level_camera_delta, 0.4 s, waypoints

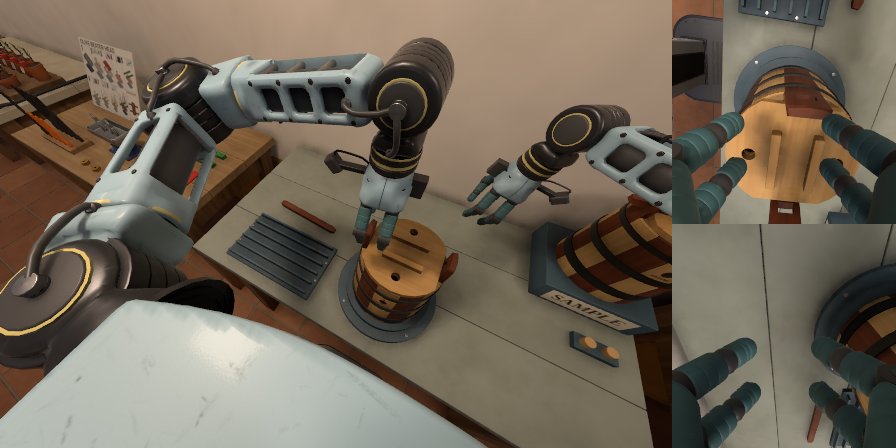R 330 409 329, -18 98 11, -50 0 -87, 36, tips 18 -26 131, 19 26 131, -19 26 131, -19 -25 131. L 71 322 224, 0 100 -1, 36 0 93, 52, tips 18 33 131, 19 -35 131, -19 -36 132, -19 35 131. Base. Head 28 55. Camera 635, 0 82 57, 100 0 0

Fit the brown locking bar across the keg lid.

R500500501500500500501t500500500i500500500m500500500r500500500 L454523599500506500481t500491500i500509500m500510500r500491500 B500500500
